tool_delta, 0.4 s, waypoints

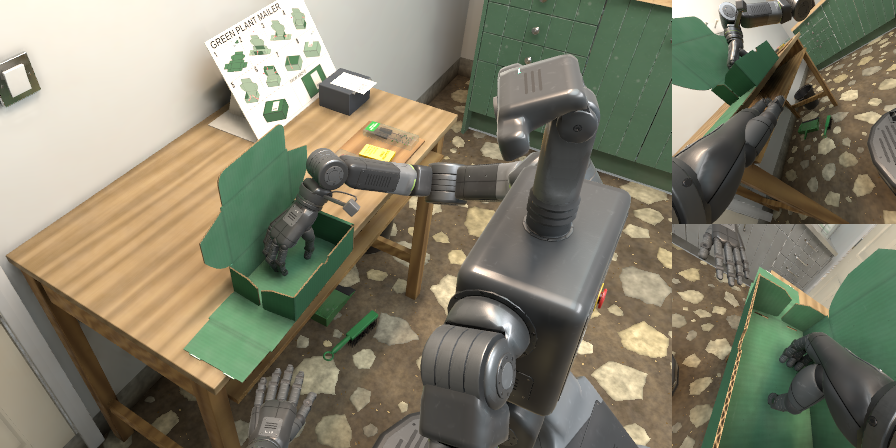R -92 910 841, -1 100 0, -77 -1 -64, 51, tips 14 11 125, 21 77 126, 4 77 126, -12 77 122, -28 79 109. L -90 1007 509, 5 94 34, -11 34 -93, 30, tips 55 -104 74, 27 -143 97, 4 -154 102, -18 -144 97, -40 -123 85. Base. Camera 1767, 0 69 73, 100 0 0

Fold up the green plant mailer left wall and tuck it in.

R500494516503501500485t501505500i500497500m500499500r500500499l501500500 L488488505500499497499t500500500i501500501m500500500r500500500l500500500 B500500500
